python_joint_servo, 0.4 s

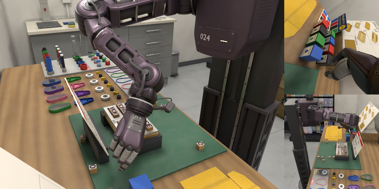R joints 83 20 -116 113 24 -65 61, 470 27 115, 31 -27 -91, 65 76 0, 13, tips 13 22 105, 12 58 106, 5 36 63, -8 34 56, -18 33 50. Torso joints 771. Base. Camera 686 356 491, -57 -68 -46, -77 64 0
arm.servo_j([1.452, 0.352, -2.027, 1.971, 0.423, -1.130, 1.061])
arm.gripper.move(0.013)
arm.move_thumb(0.013, 0.022, 0.105)
arm.move_index(0.012, 0.058, 0.106)
arm.move_middle(0.005, 0.036, 0.063)
arm.move_ring(-0.008, 0.034, 0.056)
arm.move_little(-0.018, 0.033, 0.050)
torso.move(0.771)
base.move(0.000, 0.000, 0.000)

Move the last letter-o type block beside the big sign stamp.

arm.servo_j([1.452, 0.349, -2.027, 1.981, 0.420, -1.143, 1.066])
arm.move_index(0.013, 0.058, 0.106)
arm.move_little(-0.018, 0.033, 0.049)
base.move(0.070, -0.022, -0.001)
